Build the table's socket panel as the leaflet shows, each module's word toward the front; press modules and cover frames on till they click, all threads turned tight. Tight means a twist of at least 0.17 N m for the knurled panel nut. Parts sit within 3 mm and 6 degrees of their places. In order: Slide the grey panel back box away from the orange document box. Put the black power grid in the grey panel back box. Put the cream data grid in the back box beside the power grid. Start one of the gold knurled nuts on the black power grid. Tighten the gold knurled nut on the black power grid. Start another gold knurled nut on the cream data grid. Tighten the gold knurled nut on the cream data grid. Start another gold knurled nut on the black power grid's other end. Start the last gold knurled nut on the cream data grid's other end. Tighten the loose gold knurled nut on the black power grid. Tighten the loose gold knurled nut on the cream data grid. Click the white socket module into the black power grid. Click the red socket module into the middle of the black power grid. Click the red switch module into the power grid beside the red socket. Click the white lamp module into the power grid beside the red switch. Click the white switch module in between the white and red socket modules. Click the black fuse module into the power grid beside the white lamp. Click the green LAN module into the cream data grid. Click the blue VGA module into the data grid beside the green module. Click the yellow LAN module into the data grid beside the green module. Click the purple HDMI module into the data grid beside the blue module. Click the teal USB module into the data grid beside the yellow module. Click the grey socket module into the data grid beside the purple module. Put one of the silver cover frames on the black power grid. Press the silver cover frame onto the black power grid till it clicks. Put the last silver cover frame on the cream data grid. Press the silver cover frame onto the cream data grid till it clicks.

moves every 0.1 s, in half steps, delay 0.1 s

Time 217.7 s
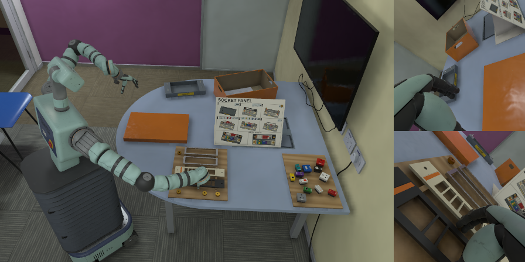C543 R507850522500600500507500600065t513501604i520578605m506579605e444786472 L405773631500600500421500438081t513510603i518411604m503411605e328725665

Rt500504500i500497500m500497500
Rt500506500i500494500m500495500
Rt500506500m500495500
Rt500506500i500494500m500495500
Rt500505500i500494500m500495500
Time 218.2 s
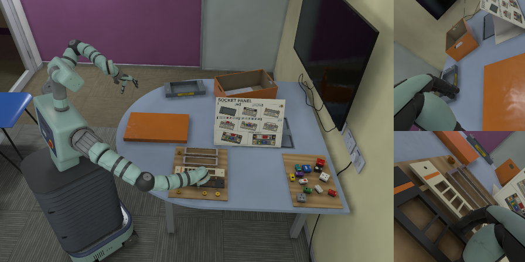C543 R507850523500600500507500600054t513506604i520573605m506573605e444786472 L405773631500600500421500438081t513510603i518411604m503411605e328725665

Rt499500500i500499500m500495500
Rt500506500i500497500m500498500
Rt501518499i499493500m499494499
Rt502529496i499488499m499490498
Rt502529495i499486499m499487498
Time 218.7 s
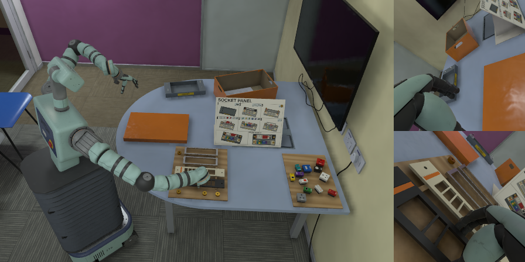C543 R507850522500600500507500600050t513508605i520571605m505572605e444786472 L405773631500600500421500438081t513510603i518411604m503411605e328725665

Rt502529494i499484498m500486497
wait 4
R496478500
R496458500
R496438502
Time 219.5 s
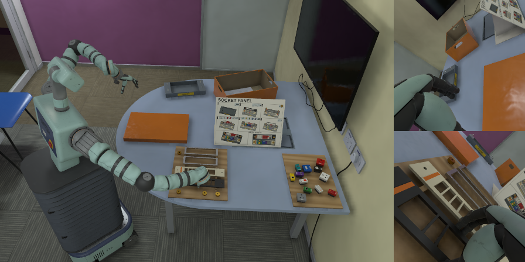C543 R507849522500600500507500600050t513509605i520571605m506571605e444785471 L405773631500600500421500438081t513510603i518411604m503411605e328725665

R498422502e506454484
R498414500
R496412500
R496414500
